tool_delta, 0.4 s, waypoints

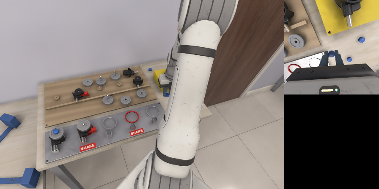R 173 654 569, 0 100 0, 99 0 13, 21. Base. Camera 1594, 5 76 65, 100 -6 0

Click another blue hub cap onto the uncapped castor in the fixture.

R451361477500500500489 B500500500
